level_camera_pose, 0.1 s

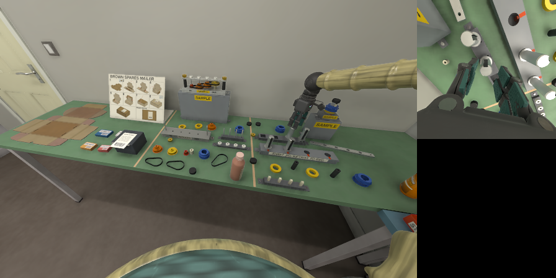R 502 450 669, 0 100 0, -82 0 -57, 44. Base. Camera 1455, 0 65 76, 100 0 0
R626612417500600500418500443044 B500500500

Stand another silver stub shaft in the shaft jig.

R626618418500600500418500443044
